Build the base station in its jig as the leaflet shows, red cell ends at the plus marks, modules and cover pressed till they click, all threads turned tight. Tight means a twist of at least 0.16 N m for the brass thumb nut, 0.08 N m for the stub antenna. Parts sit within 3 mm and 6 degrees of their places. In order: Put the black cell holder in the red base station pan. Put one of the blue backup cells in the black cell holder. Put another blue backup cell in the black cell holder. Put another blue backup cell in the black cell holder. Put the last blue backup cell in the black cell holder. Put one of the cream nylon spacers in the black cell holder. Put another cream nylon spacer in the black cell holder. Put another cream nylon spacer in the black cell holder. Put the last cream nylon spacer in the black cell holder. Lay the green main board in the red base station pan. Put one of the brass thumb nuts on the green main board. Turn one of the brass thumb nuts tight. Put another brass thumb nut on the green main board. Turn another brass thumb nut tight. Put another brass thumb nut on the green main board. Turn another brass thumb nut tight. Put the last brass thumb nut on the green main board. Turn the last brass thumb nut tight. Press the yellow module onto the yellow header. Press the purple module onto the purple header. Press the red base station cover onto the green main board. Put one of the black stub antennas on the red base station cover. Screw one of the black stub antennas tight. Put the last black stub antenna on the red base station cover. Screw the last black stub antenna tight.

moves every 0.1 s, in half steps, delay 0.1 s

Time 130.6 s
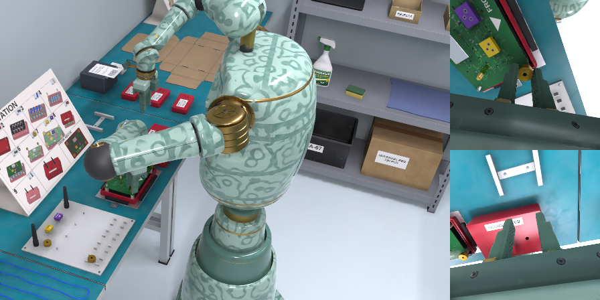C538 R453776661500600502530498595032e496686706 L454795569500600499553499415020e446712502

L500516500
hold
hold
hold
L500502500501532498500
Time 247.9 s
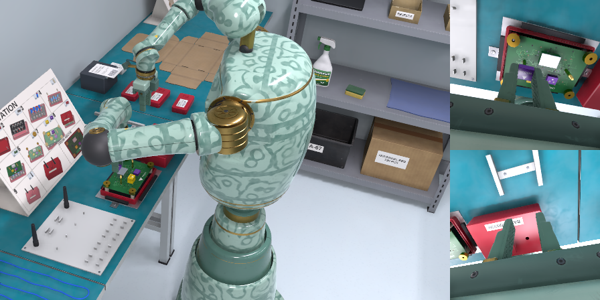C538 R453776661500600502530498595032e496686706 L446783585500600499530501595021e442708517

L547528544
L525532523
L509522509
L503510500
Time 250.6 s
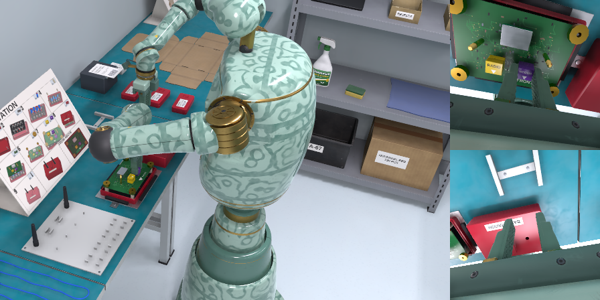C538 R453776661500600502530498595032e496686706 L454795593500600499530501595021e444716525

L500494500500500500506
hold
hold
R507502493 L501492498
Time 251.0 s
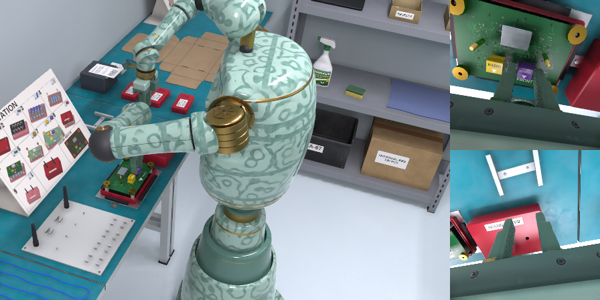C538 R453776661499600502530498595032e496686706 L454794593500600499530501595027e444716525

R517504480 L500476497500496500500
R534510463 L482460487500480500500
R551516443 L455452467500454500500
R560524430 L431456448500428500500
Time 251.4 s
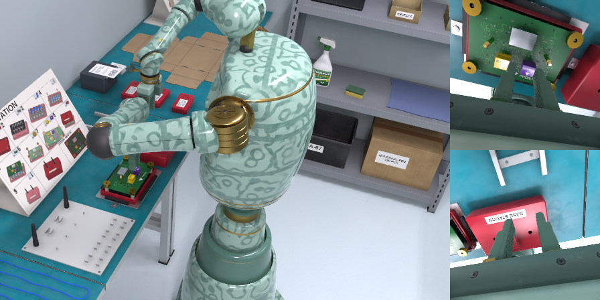C538 R460778653499600502530498595032e494688704 L449787590500600499512501599027e443710520

R560532430 L418468436500410500500
R550534445498500499500 L409478432500402500500
R531534468 L405482429500400500500
R515528486 L407484431500400500500
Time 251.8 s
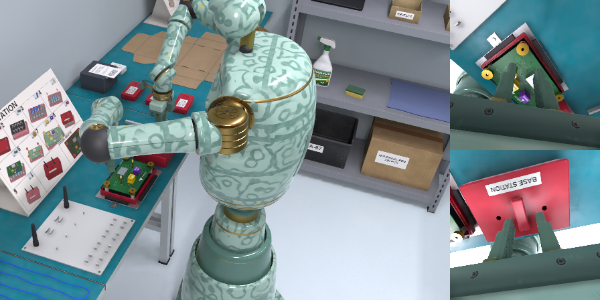C538 R470786641499600502530498595032e488694699 L430781575500600500443500582027e443703507

R506516495 L409486432498404499500
R501506498 L412490437498410499500
L420498443499416502500
L440506454499434502500e502494494
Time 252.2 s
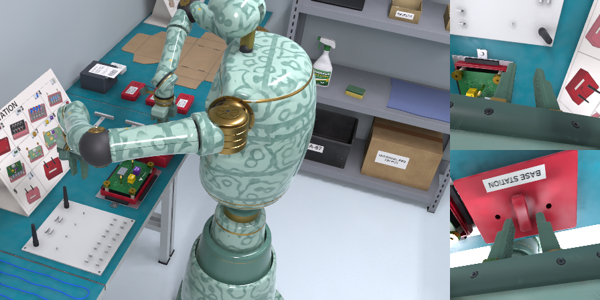C538 R471788641499600502530498595032e487696699 L410779560501600500403501525027e444700501

L462516470500458500500e500500503
L481518486499478502500e500508503
L494514495e499508504
hold
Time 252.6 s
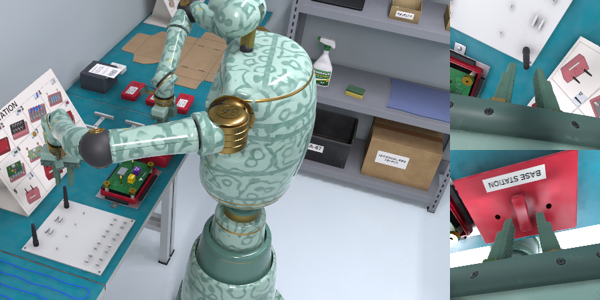C538 R471788641500600502530498595032e487696699 L405783556500600499400500504027e444701502

hold
hold
hold
R504514495
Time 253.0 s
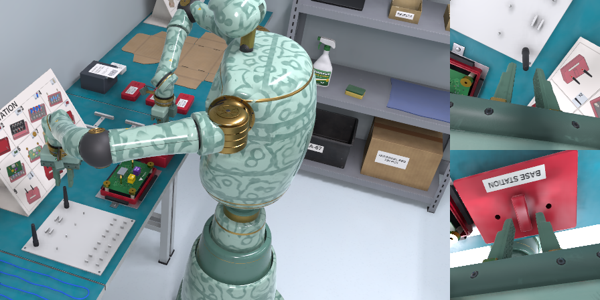C538 R471788641500600502530498595032e487695699 L405783556500600499400500504027e444701502

R506530492
R505534494
R502528497
R501516498
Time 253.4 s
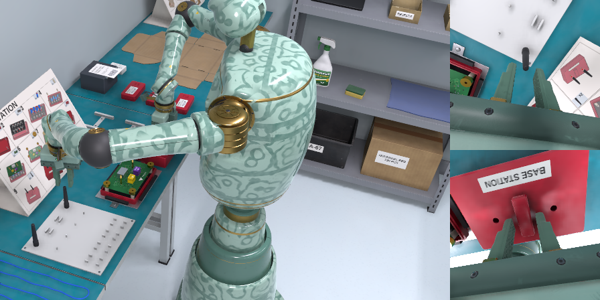C538 R471795639500600502530498595032e485700697 L405783556500600499400500505027e444701502

hold
R502498501500502500500
R502498501500502500477
hold
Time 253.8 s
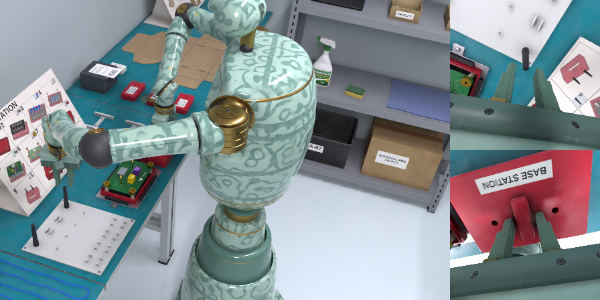C538 R471795640500600502531498595032e485701697 L405783556500600499400500505027e444701502

hold
hold
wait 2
R500480500
R500458497500504500500
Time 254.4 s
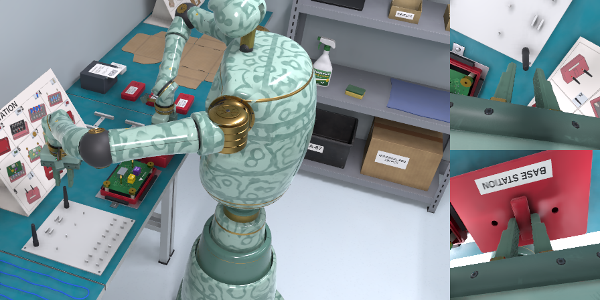C538 R471794640500600502531498595019e486700697 L405783556500600499400500505027e444701502

R492434484500528500500
R485420469500556500500
R477434456500580500500
R471458447500596500500
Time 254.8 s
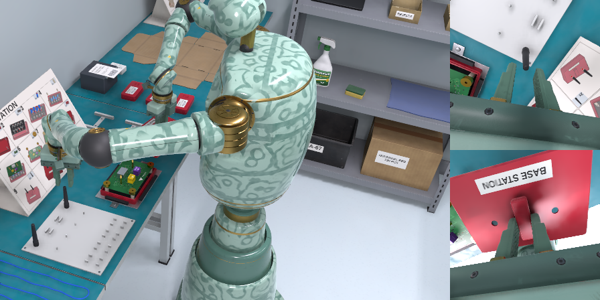C538 R468779633500600502565499576019e484695696 L405783556500600499400500505027e444701502

R469476443499604502500
R470484442499604502500
R470488442499604502500
R471488445500604503500
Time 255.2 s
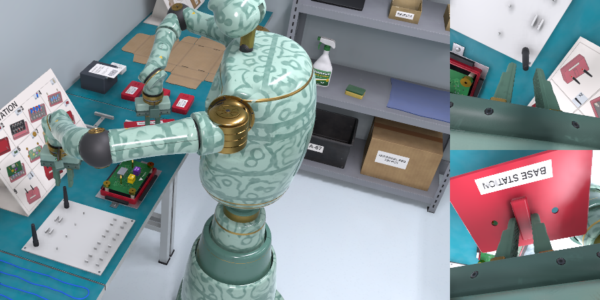C538 R461775621500600502600500505019e477701687 L405783556500600499400500505027e444701502

R469488443502606501500
R470490442500606500500
R471490445499604502500
R471488445500604503500
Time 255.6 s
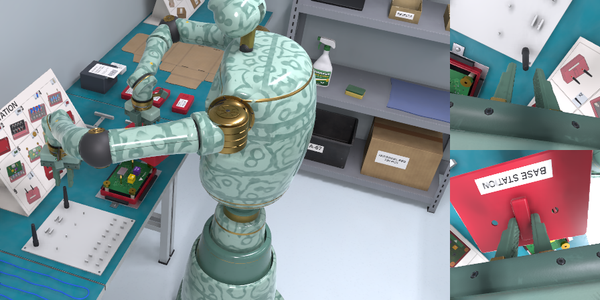C538 R455773610500600502578501438019e473706679 L405783556500600499400500505027e444701502

R473490446502602501500
R474494447500598500500
R473498451499592502500
R477502456500580503500
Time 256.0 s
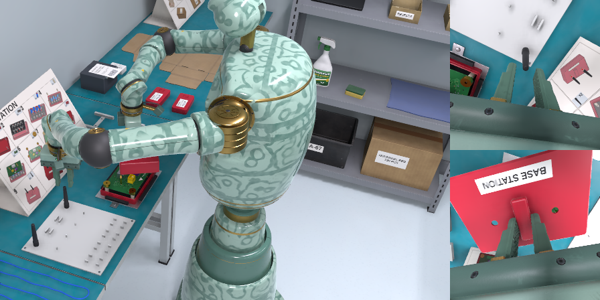C538 R449772598500600502512502401019e469712667 L405783556500600499400500505027e444701502

R485510467500560500500
R490516480500538500500
R496512492499520502500
R501506498
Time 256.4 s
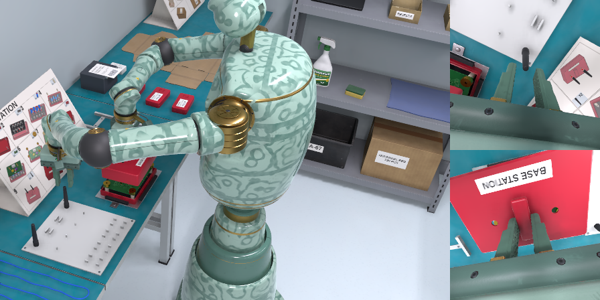C538 R445775591499600501471501404019e468718659 L404783556500600499400500505027e444701502

R502502501500500500500
hold
hold
R496508502
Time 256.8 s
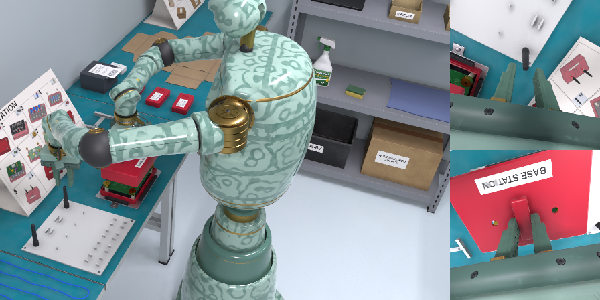C538 R445775591500600501471501404019e468718659 L405783556500600499400500505027e444701502

R490520503
R494534501
R498542499497500500500
R503540500
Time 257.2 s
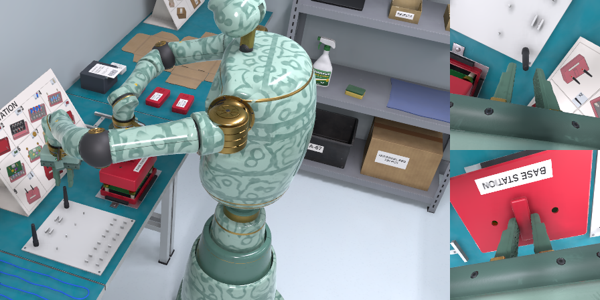C538 R444783592500600501471501404019e470722658 L405783556500600499400500505027e444701502

R502534501e502510497
R500524500
R501514498
R503512500
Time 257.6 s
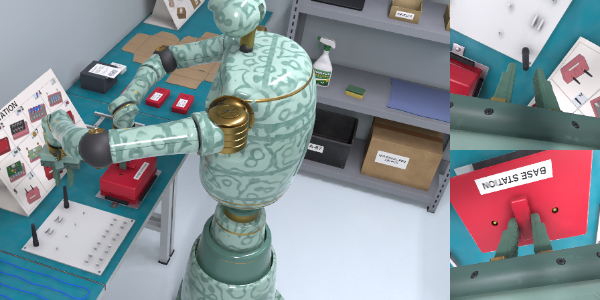C538 R444789592500600500471500404019e470725658 L405783556500600499400500505027e444701502

R502510501
hold
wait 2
R500506500
R500512500
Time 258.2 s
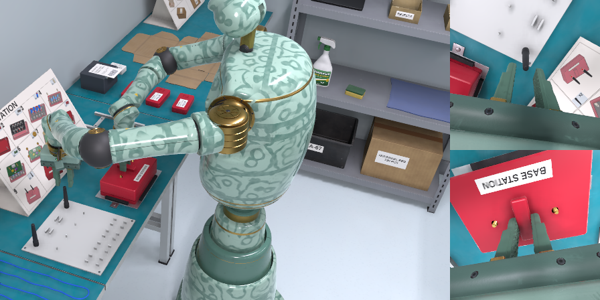C538 R444790592499600501471500404019e471725658 L405783556500600499400500505027e444701502

R500518500
R500524500
hold
hold
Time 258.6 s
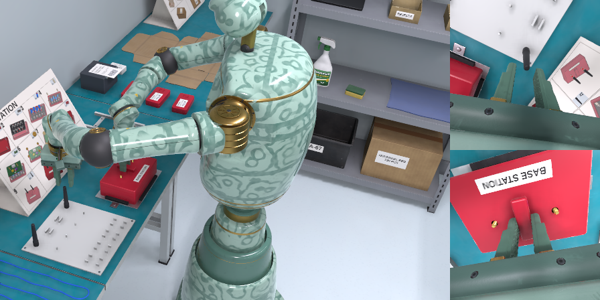C538 R444790592499600501471501404019e471725657 L405783556500600499400500505027e444701502

R502516501
R502510501
R502502501
R500496500
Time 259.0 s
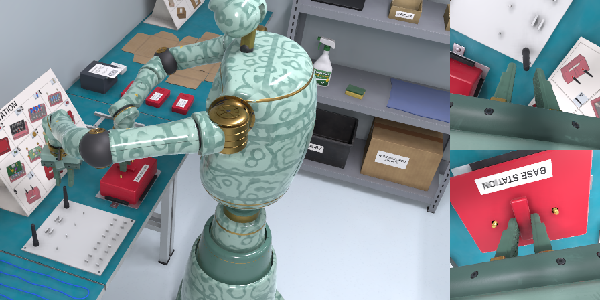C538 R444790592499600501471501404019e471725658 L405783556500600499400500505027e444701502

hold
R501494498
hold
hold
R502496501500500500511
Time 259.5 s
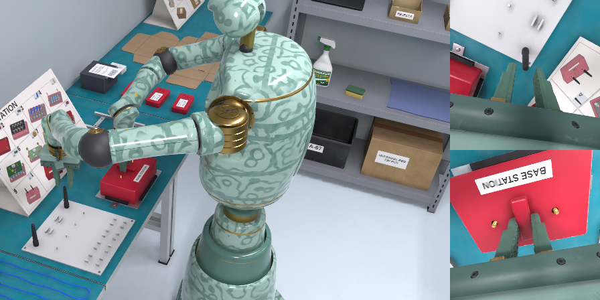C538 R444790592499600501471501404019e471725658 L404783556500600499400500505027e444701502

hold
hold
hold
R500492500 L500508500
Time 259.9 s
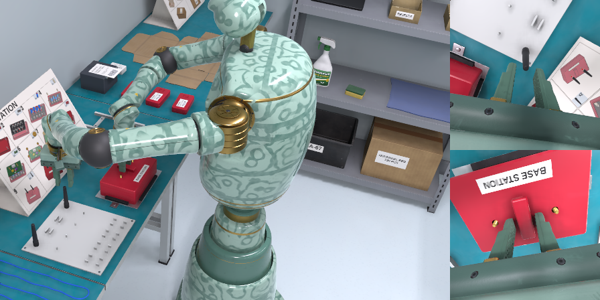C538 R444790592499600501471501404030e471725658 L405783556500600499400500505027e444701502

R500476503 L498524499
R505464521 L498542499
R508458550 L500560500
R510458579 L502568501
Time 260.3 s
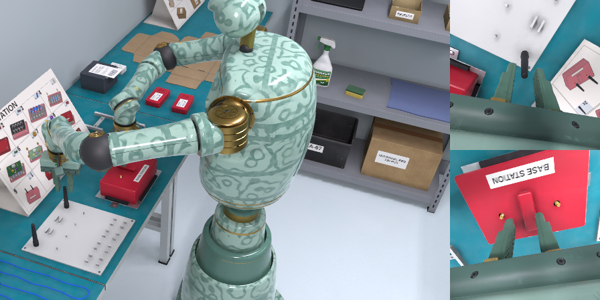C538 R445783597499600501471500404030e470721664 L404792556500600499400500505027e445707504

R513464598 L502562501
R515470609 L501550498502500501500
R517476613 L501534498
R515480612503500500500 L500520500
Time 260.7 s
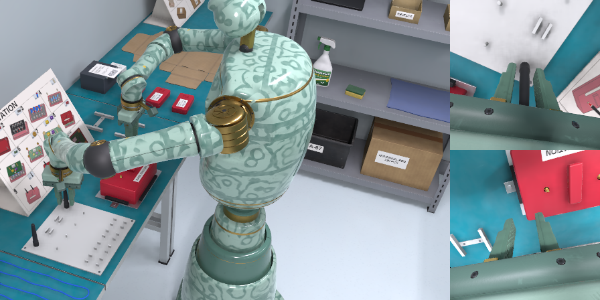C538 R447776617499600500471500404030e476716680 L404803556500600500400500505027e445713506

R515484612
R515486612 L501500498500500500481
R514488607 L503498500
R514494597
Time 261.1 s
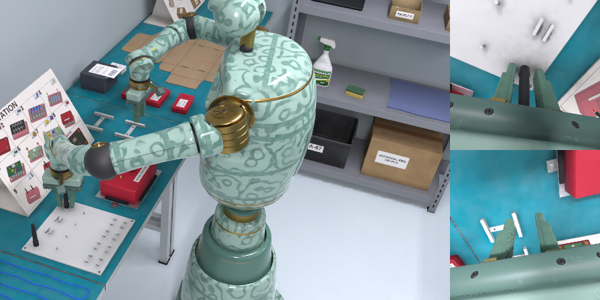C538 R451773644499600501471501404030e493709702 L404804556500600500400500505027e446715507

R513498588
R510506571503500500500
R506514546
R504516522
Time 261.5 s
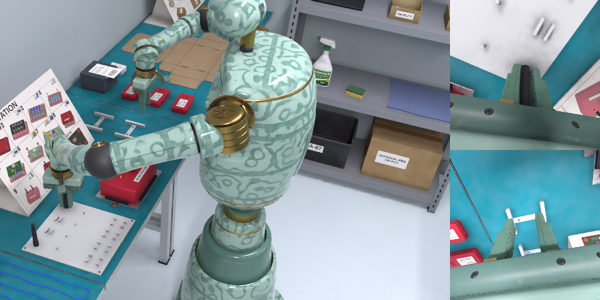C538 R453774660500600502471501404030e504707709 L404804556500600500400500505015e446715507

R503512507
R500506500
hold
hold
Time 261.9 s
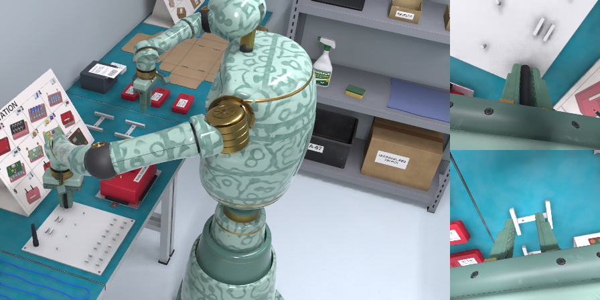C538 R453776661500600502471502404030e504708710 L404805556500600500400500505015e446715507

L500482500
L503462502500496500500
L513442512500482500500e493456490
L527428527500466500500
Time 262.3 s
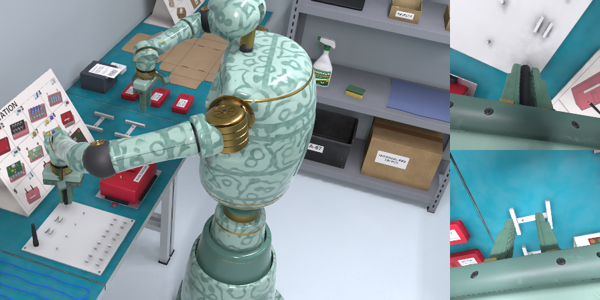C538 R453776661500600502471502404030e504708710 L405797557500600500400500499015e445709505

L548434547498438499500
L565450564500414497500
L573466573500404497500
L575480574500404497500e490460552
